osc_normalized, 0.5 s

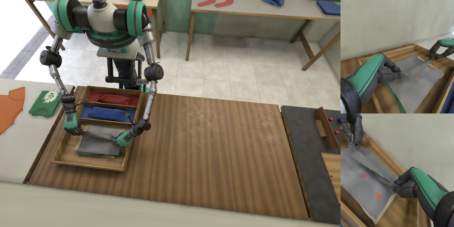R 609 -104 68, 32 11 -94, 90 29 34, 0, tips 16 44 124, 23 52 126, 6 47 126, -13 47 122, -28 49 109. L 626 119 72, -10 -71 -69, -92 33 -20, 0, tips 13 -44 125, 21 -53 126, 9 -53 128, -12 -47 122, -27 -49 110. Base. Camera 890 482 962, -48 -5 -88, -11 99 1

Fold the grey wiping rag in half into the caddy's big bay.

[-0.121, 0.013, -0.036, 0.000, 0.000, 0.000, 1.00, 0.000, 0.000, 0.000, 0.000, 0.000, 0.000, 0.000, 0.000, 0.000, 0.000, 0.000, 0.000, 0.000, 0.000, 0.000, -0.113, 0.006, -0.023, 0.043, -0.016, -0.125, 1.00, 0.000, 0.000, 0.000, 0.000, 0.000, 0.000, 0.000, 0.000, 0.000, 0.000, 0.000, 0.000, 0.000, 0.000, 0.000, 0.000, 0.000, 0.000]
